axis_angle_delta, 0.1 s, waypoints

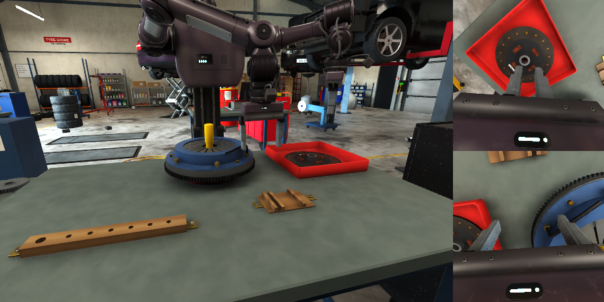R 488 80 965, 0 3 -100, -4 -100 -3, 96. L 423 349 1046, 0 0 -100, 77 -63 0, 20. Base. Camera 1068 -153 1135, -93 21 -29, 22 98 -1

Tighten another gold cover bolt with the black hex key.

right position: -2.9 -0.9 0.1; rotation: -0.01 -0.02 1.00 5.9; gripper: 9.6
left position: 0.0 0.1 0.0; rotation: 0.20 -0.04 -0.98 0.7
base: 0.0 0.0 0.0
